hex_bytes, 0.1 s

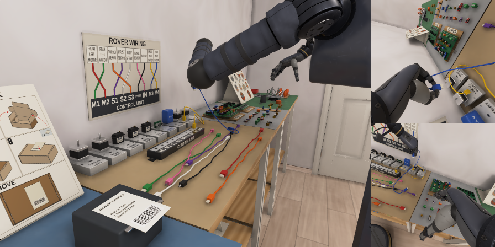R 492 88 1247, -19 94 -28, -84 0 55, 96, tips 15 -12 123, 21 106 124, 4 106 125, -13 107 122, -28 104 102. L 47 126 1226, -49 83 28, -53 -2 -85, 4, tips 15 -33 124, 16 -59 125, 6 -45 63, -10 -43 56, -22 -42 51. Base. Camera 335, 0 25 97, 100 -2 0

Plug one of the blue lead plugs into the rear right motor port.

8008008008008008000008008008008008008008008008008008008008008008008097249017D97897D1FFF800800800800800800800800800800800800800800800800800800
